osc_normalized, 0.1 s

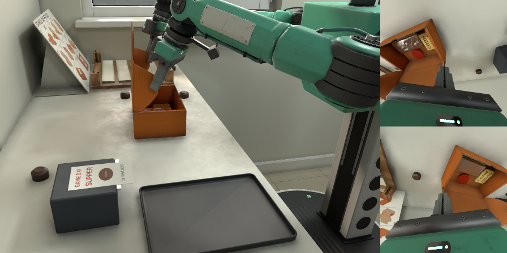R 677 -173 166, 39 17 -90, -45 89 -3, 2. L 691 95 165, 37 -21 -90, 54 84 2, 2. Base. Camera 798 869 421, -22 -87 -43, -97 24 2

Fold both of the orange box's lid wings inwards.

[-0.023, 0.054, -0.013, 0.020, -0.050, -0.221, 1.00, -0.030, -0.052, -0.013, -0.023, -0.043, 0.208, 1.00, 0.000, 0.000, 0.000]
